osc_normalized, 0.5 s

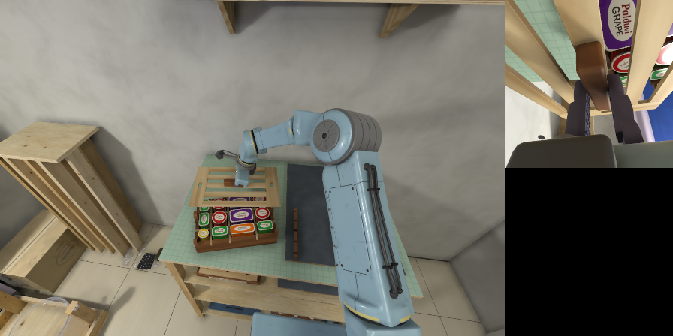R 577 329 155, 1 34 -94, -99 -13 -5, 17. Camera 22 196 739, 73 10 -68, 13 -99 0

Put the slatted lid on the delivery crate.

[-0.507, -0.037, -0.037, -0.002, 0.064, 0.185, 1.00]
